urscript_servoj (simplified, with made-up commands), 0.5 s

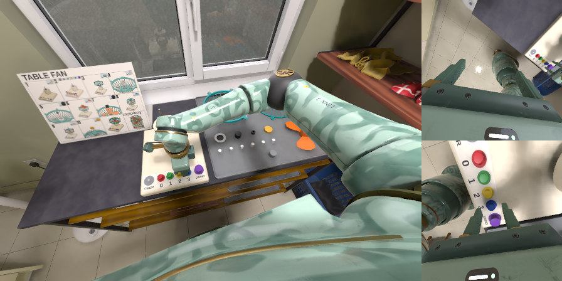R joints 87 13 -100 106 -134 96 -19, 381 1 83, 1 1 -100, 100 -10 1, 44. L joints 31 126 -8 121 162 -106 70, 305 417 386, 0 -1 -100, 28 -96 1, 110. Torso joints 312. Base. Head -18 55. Camera 145 -23 557, 55 -18 -82, -32 -95 0
right: servoj([1.5116, 0.2350, -1.7522, 1.8482, -2.3412, 1.6737, -0.3252])
right: rq_move(154)
left: servoj([0.5440, 2.1981, -0.1448, 2.1148, 2.8199, -1.8560, 1.2303])
left: rq_move(0)
set_torso([0.312])
set_base([0.000, 0.000, 0.0000])
set_head([-0.3205, 0.9557])

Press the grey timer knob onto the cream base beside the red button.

right: servoj([1.5323, 0.6355, -1.8111, 2.1221, -2.3667, 1.6110, -0.4133])
left: servoj([0.5430, 2.1986, -0.1440, 2.1158, 2.8189, -1.8555, 1.2311])
set_base([0.000, 0.000, -0.0001])
